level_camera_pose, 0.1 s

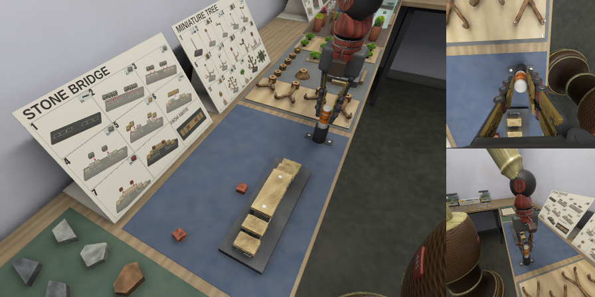R 263 444 589, -1 100 0, 86 1 -51, 24. Base. Camera 545, -3 70 72, 100 4 0
R566611397499600500586501449024 B500500500

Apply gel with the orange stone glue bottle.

R566612397499600501586501449020
